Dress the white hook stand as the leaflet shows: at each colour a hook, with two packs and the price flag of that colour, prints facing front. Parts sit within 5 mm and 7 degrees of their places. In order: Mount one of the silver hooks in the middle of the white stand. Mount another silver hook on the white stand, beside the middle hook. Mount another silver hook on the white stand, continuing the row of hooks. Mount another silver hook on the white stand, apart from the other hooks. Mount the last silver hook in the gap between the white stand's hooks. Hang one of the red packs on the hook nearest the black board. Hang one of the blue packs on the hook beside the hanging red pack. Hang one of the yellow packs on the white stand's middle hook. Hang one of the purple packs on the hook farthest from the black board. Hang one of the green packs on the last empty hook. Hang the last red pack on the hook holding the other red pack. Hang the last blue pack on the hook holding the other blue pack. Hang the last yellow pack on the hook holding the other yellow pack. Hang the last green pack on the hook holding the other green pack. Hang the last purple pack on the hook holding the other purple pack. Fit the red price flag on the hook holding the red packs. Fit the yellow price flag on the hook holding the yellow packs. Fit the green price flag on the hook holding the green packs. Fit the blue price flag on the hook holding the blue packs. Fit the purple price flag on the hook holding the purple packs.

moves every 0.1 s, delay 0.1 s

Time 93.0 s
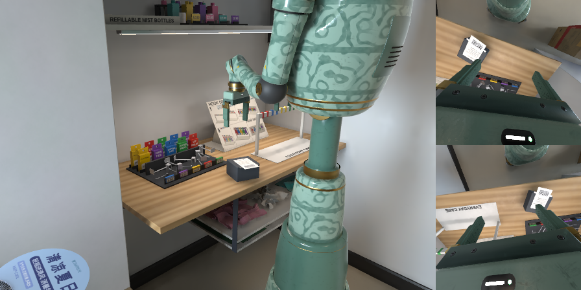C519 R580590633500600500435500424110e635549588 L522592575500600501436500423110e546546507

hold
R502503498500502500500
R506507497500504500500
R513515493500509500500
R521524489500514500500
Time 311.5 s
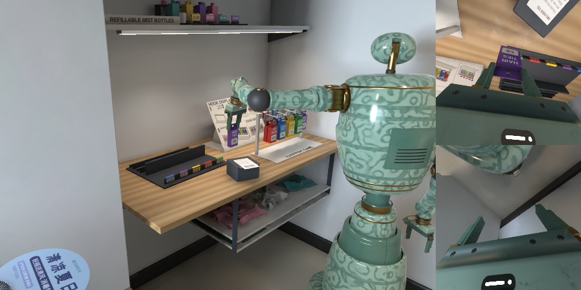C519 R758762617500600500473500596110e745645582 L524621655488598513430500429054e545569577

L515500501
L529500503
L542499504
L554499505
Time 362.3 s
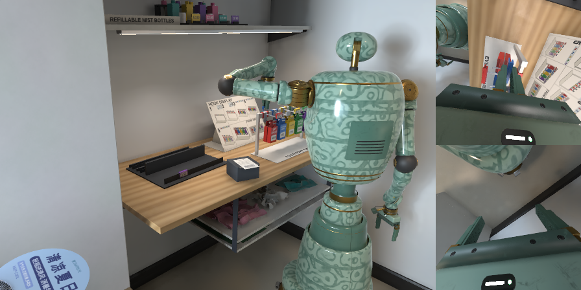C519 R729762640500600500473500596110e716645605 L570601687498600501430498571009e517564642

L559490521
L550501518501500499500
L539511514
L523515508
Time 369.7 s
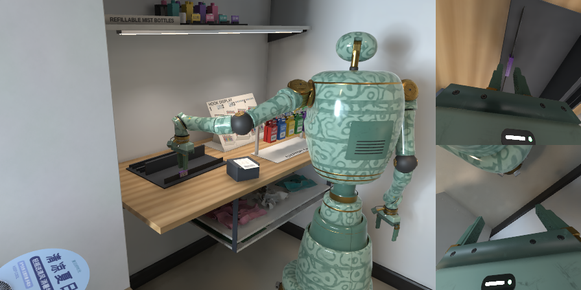C519 R729762640500600500473500596110e716645605 L465658613500600500428500569024e529594579

L500514502
L500513501501500500500
L500509500
L500505500
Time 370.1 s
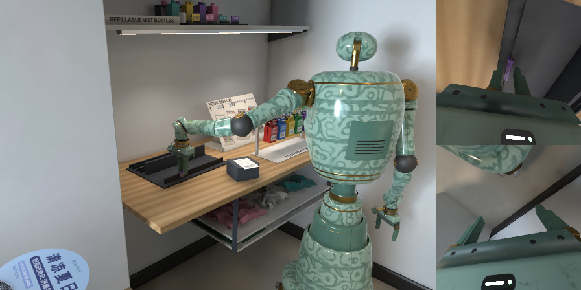C519 R729762640500600500473500596110e716645605 L465663613499600501427499569024e529596580

L500503500
hold
hold
L500499500500500500476
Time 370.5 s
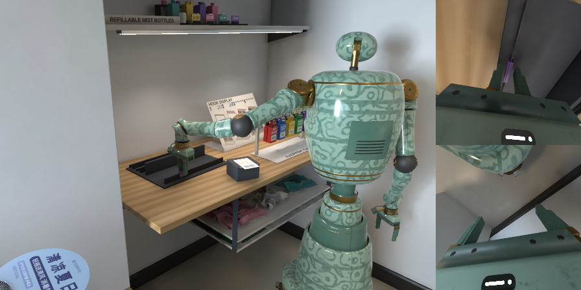C519 R729762640500600500473500596110e716645605 L465664613499600501428499569024e529596581

hold
hold
hold
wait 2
L501493500
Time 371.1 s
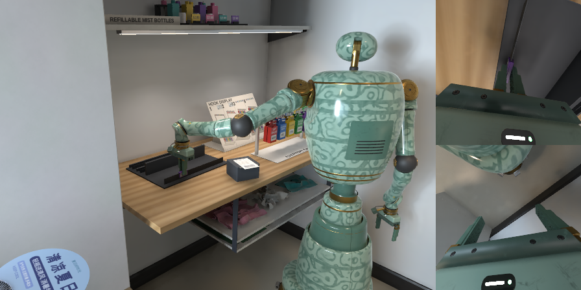C519 R729762640500600500473500596110e716645605 L465664613499600501428499569009e529596581

L501485500
L500472500
L500460500e500485493
L501448501e499481493
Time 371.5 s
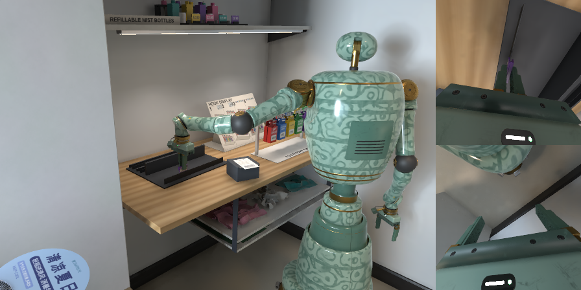C519 R729762640500600500473500596110e716645605 L465655613499600501428499569009e529593579

L504440503e498476493
L511440509e500473491
Re500500499 L520445515e501472491
L532457524500501499500e504476490
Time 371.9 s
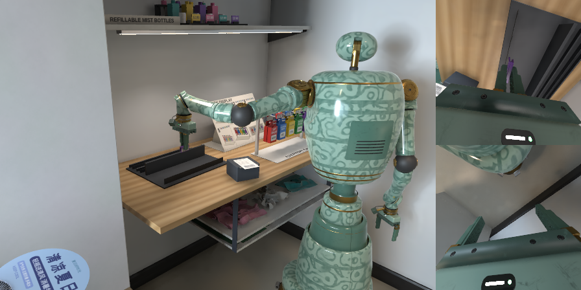C519 R729762640500600500473500596110e716645605 L468631616498600501428498569009e529584575

L543468531e505477490
L549479535e504481493
L552487537500500499500e501485498
L553492538e499487501
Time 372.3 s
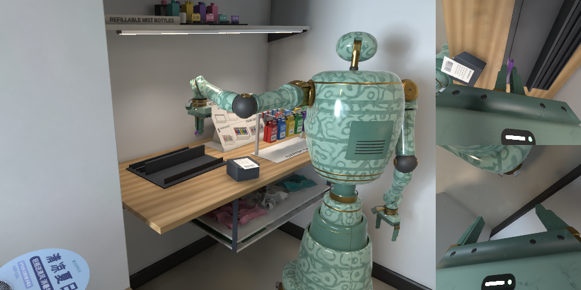C519 R729762640500600500473500596110e716644605 L484619627498600501428498570009e531574571

L554492538e495485507
L554492538e492486510
L553492538501501499500e488488517
L553492538e485489523
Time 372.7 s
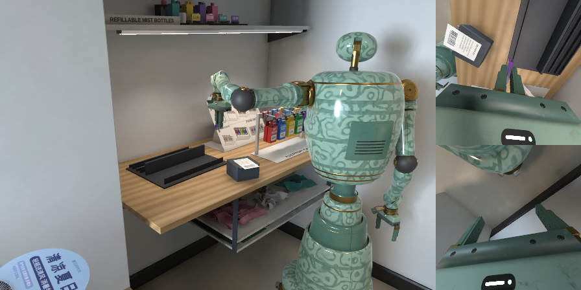C519 R729762640500600500473500596110e716645605 L509615644498600501428498570009e529568573

L553492538e482490530
L554492539e479493540
L554492539e478497548
L553492538500501499500e479503558
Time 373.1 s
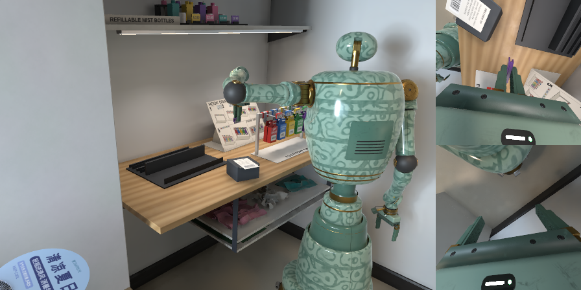C519 R729762640500600500473500596110e716645605 L532611661498600501429498570009e522564586

L553492538
L554492538
L554492538
L553492538e505520585
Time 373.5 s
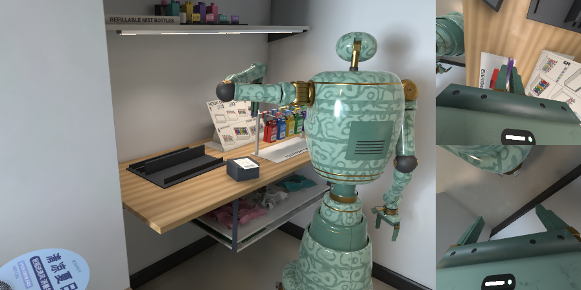C519 R729762640500600500473500596110e716645605 L552608674498600501429498571009e514567614

L553491539e514510582
L553491538501501500500e522499576
L553491537e528489568
L552491537e534482561
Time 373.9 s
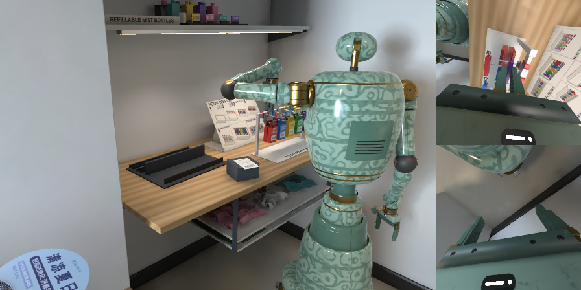C519 R729762640500600500473500596110e716645605 L577605692498600501430498571009e519572650

L552491538e539485556
L552492537e541490550
L552492538501500500500e545494546
L552492538
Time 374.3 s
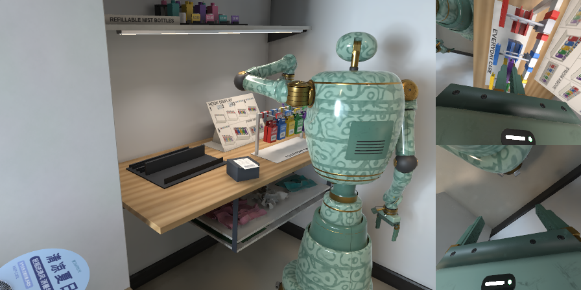C519 R729762640500600500473500596110e716645605 L600601708498600501430498571009e536566674

L553492538
L552492538
L552492538502501499500
L551495538e558501521
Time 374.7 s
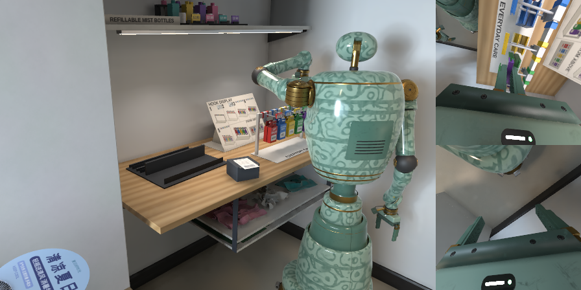C519 R729762640500600500473500596110e716645605 L622597724497600500430498572009e559562690

L550500537e561506517
L542509531e552512511
L531517523
L517519514
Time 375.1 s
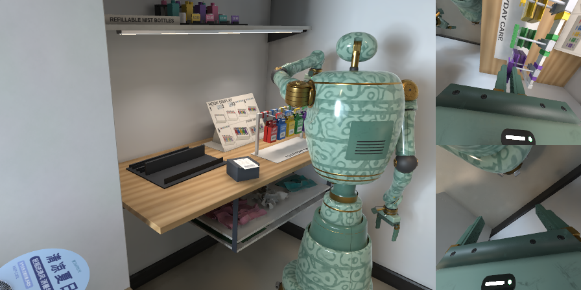C519 R729762640500600500473500596110e716645605 L641598737497600500431498572009e584563697

L506516506
L499511503
L498505501
L499502500
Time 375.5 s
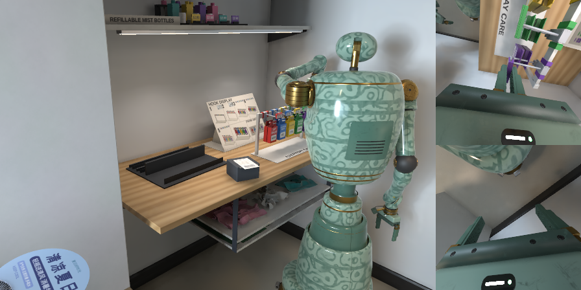C519 R729762640500600500473500596110e716645605 L645604741498600502431497572009e590568698

L500501500
hold
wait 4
L499500499
hold
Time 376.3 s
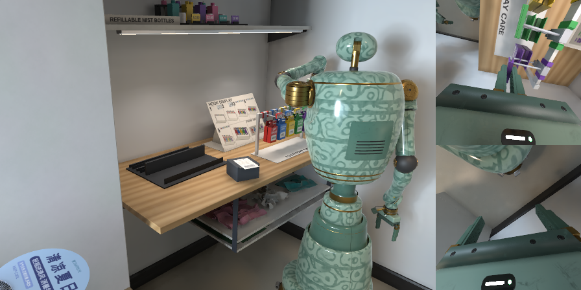C519 R729762640500600500473500596110e716645605 L645605741498600502431497572009e590568698

hold
hold
L499501500
L499503499501501500500
L498506499502501501500
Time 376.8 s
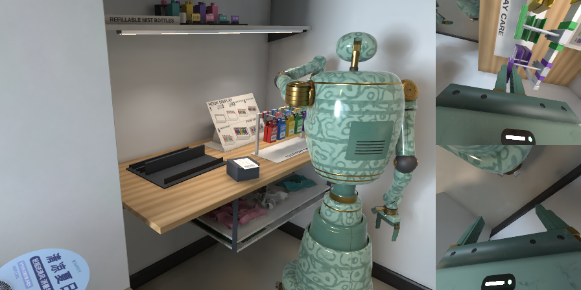C519 R729762640500600500473500596110e716645605 L645605740498600502431497572009e590569698

L498508499
L499510499500500500500
L500511500499500499500
L500509501
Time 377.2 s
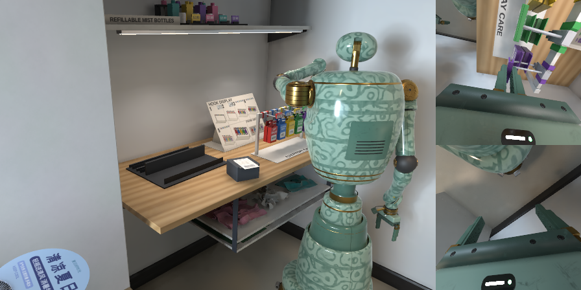C519 R729762640500600500473500596110e716645605 L644609740497600503431496573009e588571698

L500507500
hold
L499501500
hold
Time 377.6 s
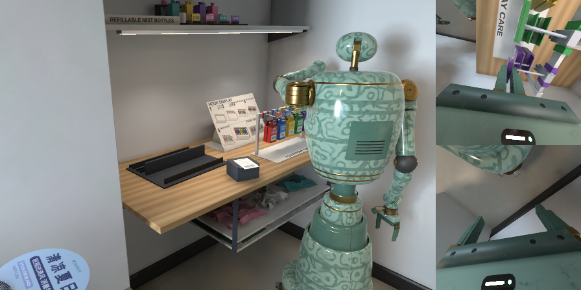C519 R729762640500600500473500596110e716645605 L644612740498600503431496573009e588574698

hold
hold
L500500500500500500515
hold
hold
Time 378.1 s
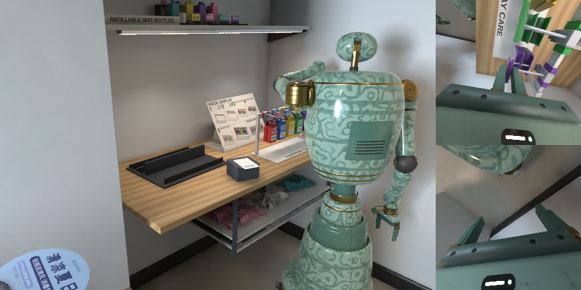C519 R729762640500600500473500596110e716645605 L644612741498600503431497573024e588574698

hold
L500497499
L500493499
L501485499
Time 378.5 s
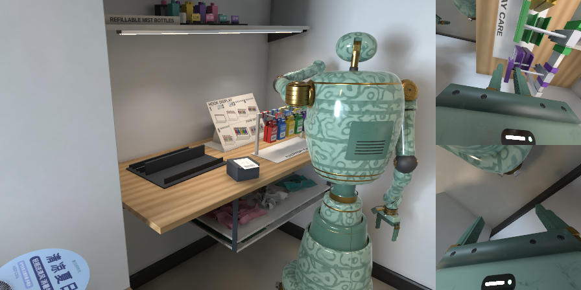C519 R729762640500600500473500596110e716645605 L644611741498600503431497573024e588573698

L503477497
L508470492
L514465485
L518464481e510474497
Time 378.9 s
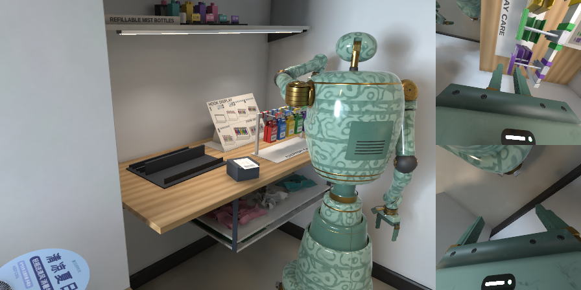C519 R729762640500600500473500596110e716645605 L647601738498600503431496573024e589566698

L518468481
L515476484
L511483489
L506490494
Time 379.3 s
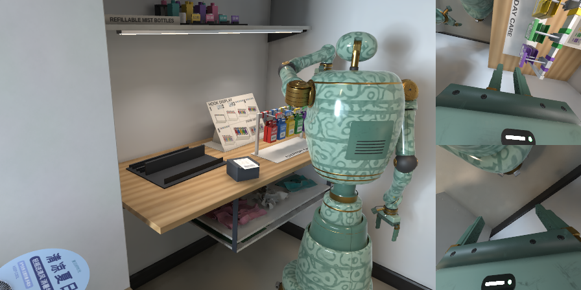C519 R729762640500600500473500596110e716644605 L653589731498600503432496573024e593556697

L502495497
hold
hold
L500500500
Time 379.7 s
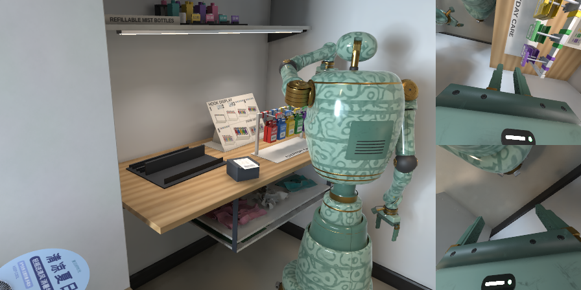C519 R729762640500600500473500596110e716644605 L655587730498600503431496573024e594553696

hold
hold
hold
hold
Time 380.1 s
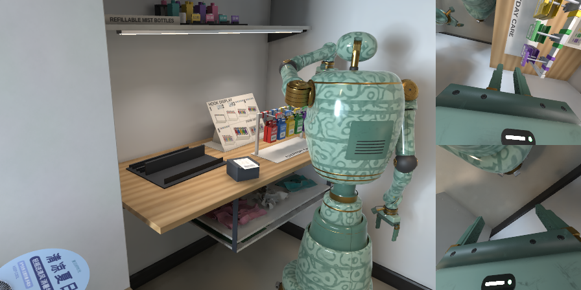C519 R729762640500600500473500596110e716644605 L655587730498600503431497573024e594553696

hold
hold
hold
hold
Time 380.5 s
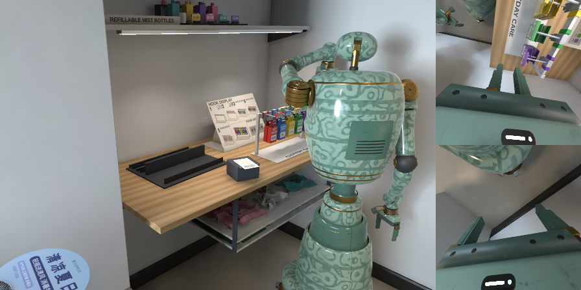C519 R729762640500600500473500596110e716644605 L655587730498600503431497573024e594553696

done
